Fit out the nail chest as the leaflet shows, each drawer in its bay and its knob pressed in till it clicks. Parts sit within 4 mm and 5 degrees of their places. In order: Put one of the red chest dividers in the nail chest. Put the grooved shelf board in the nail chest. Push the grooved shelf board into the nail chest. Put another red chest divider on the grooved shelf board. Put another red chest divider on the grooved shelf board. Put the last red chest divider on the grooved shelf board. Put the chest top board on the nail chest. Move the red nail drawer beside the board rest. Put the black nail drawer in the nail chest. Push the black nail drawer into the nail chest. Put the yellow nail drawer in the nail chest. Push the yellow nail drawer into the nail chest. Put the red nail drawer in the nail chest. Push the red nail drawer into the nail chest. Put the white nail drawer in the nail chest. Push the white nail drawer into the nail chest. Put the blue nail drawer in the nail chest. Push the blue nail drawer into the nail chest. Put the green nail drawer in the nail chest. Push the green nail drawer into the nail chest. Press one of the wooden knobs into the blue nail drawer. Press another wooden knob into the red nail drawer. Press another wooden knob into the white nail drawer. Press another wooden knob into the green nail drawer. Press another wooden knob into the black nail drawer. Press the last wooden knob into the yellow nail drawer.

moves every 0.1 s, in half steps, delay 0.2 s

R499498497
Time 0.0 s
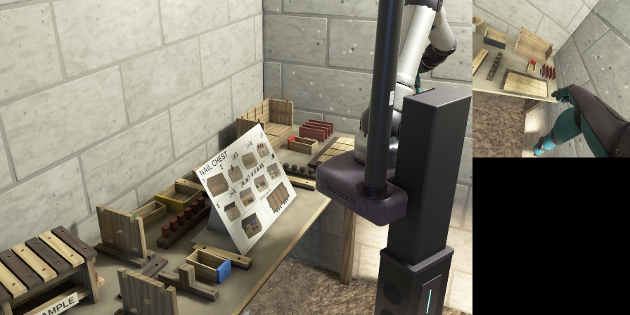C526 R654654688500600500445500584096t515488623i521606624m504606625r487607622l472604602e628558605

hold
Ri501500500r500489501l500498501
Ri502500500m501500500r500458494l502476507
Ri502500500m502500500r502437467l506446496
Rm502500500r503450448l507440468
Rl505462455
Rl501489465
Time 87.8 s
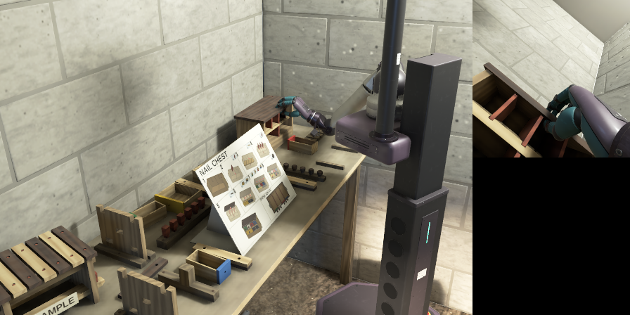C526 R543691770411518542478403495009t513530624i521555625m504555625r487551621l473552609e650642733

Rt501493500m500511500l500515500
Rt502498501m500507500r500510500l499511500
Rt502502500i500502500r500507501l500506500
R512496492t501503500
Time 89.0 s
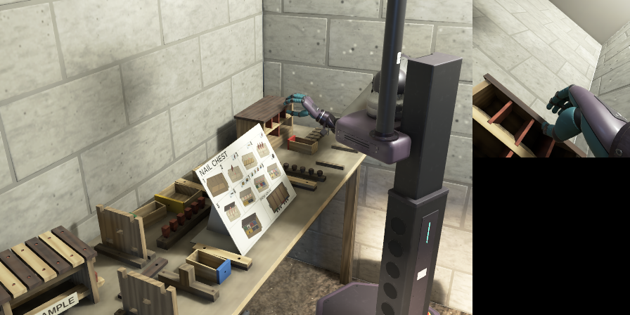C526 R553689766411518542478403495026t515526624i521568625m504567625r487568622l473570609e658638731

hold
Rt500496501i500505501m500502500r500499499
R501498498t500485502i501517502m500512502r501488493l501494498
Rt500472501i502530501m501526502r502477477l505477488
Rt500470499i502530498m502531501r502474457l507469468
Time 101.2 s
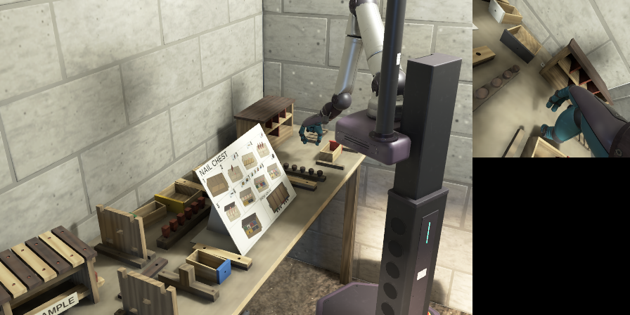C526 R570712723502599516412494548034t515522625i524571626m506571625r490540566l478539559e615577718

R354498450487492523500t501510498i500495499m500496499r500501499l500500499
R354498452485492522500t499500501i501501501m500501501r500500501l500500501
R354498452485494522500
R359498454487494523500e444550511
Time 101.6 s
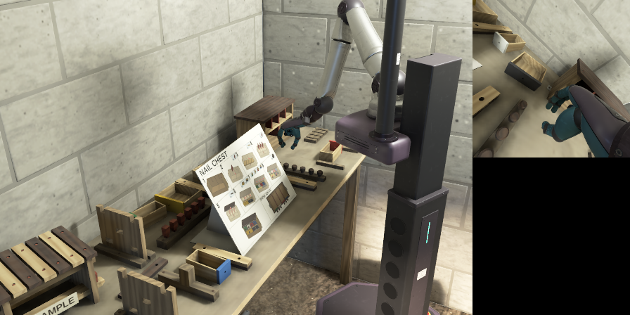C526 R545712715489599509412487545023t516528623i524566625m506567625r490541565l479539559e605582719

R369498456488494521500t500499500e451550511
R390498462491494518500e457546507
R413498470492496514500e464538503
R441498479494498510500e477528504
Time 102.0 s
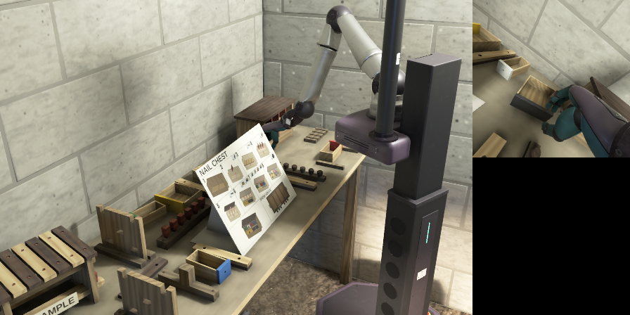C526 R524712709479598502412481543027t515526625i524568626m506568625r490540566l479539560e595589721

R468498488
hold
R498498499
hold
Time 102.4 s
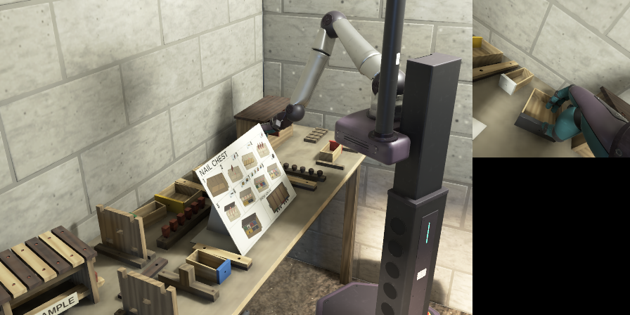C526 R512712705473596497413477542027t515526624i524568626m506568625r490540566l479539560e590593721

hold
hold
hold
hold
R504498501
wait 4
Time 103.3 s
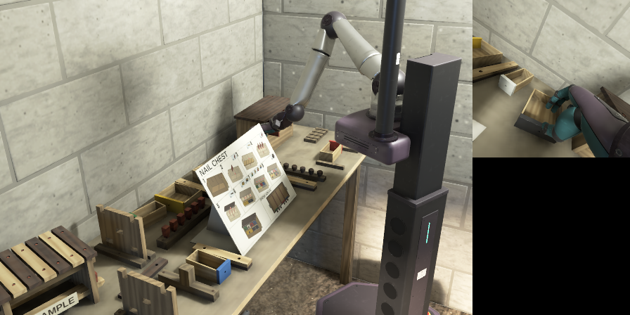C526 R512711705473596497413476543027t515526624i524568626m506568625r490540566l479539560e590594721

R506516502500498500500
R507536505502496501500
R508554507
R506558507
R505554504500498500500
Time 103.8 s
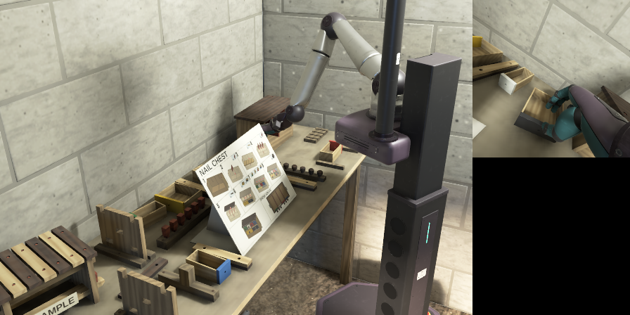C526 R512714705473596497412476542027t515526624i524568626m506568625r490540566l479539560e591596722

R504548501
R502532501
hold
hold
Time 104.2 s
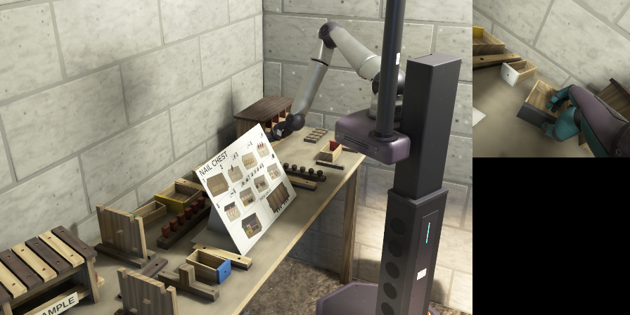C526 R512723706473596497412476541027t515526624i524568626m506568625r490540566l479539560e589605725

R503500499t500505500i500494500m500495500
hold
Rt500505500i500494500m500495500
Rt500504500i500494500m500495500
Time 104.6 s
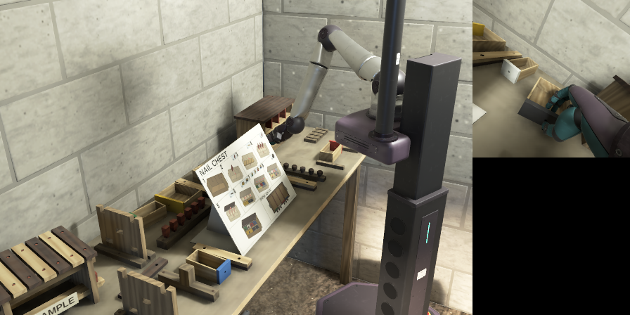C526 R512725706473596497412476540025t515527624i524567626m506567625r490540566l479539560e589607726

Rt500504500i500494500m500495500
Rt500504500i499493500m500494500
Rt500504500i499493500m500494500
Rt500501500i500499499m500494500
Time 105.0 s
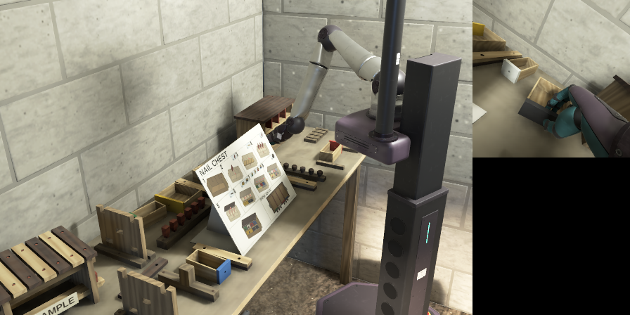C526 R512725706473596497412476540011t515533624i524559626m506560626r490540566l479539560e589607726

Rt500504499i499496498m500498499
Rt501513496i499493497m499496497r500500498l500500498
Rt502520492i498489496m499493495r500500497
Rt502521492i498489496m499491495l501500497
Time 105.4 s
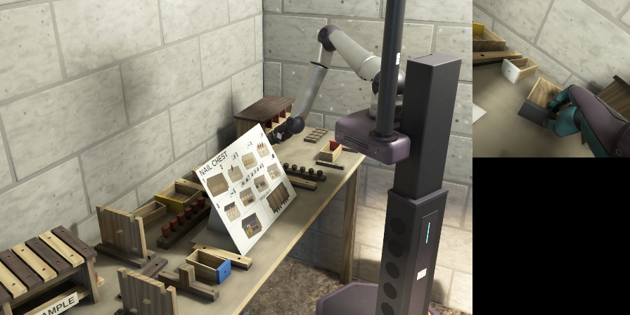C526 R512725706473596497412476540007t515533625i524556626m507556626r490540566l479539560e589607726

Ri497488496r500500497
Rr500500497l501501497
Rr500500497
Rr500500497l500500498
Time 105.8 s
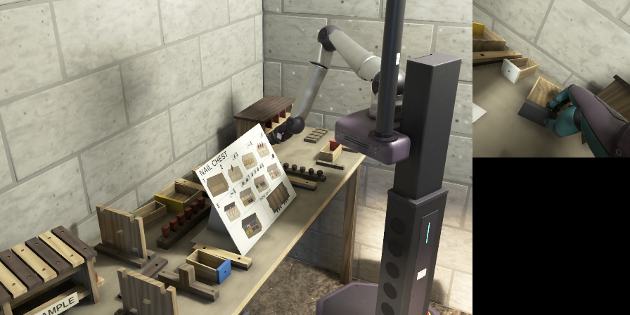C526 R512725706473596497412476540005t515535624i525555626m506556625r490540563l479539557e589607726

Rr500500497l500500498
hold
Rr500501498l500501498
R503484499
R503458499
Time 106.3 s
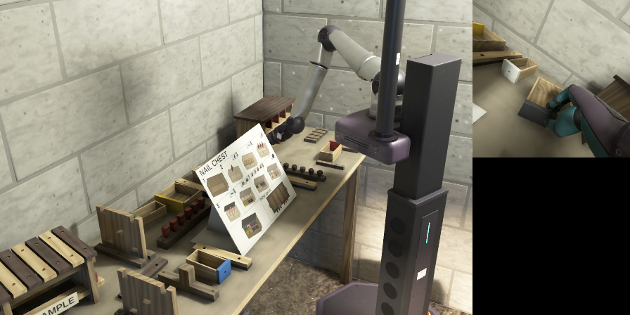C526 R512725706473596497412476541005t515535624i524554626m506556625r491540559l479540553e589607726

R518432492504500506500r499501499l500501499
R547416479509502516500e554450506
R587424465515502527500e570484523
R625444450520504538500t504520492r500501499l500500499
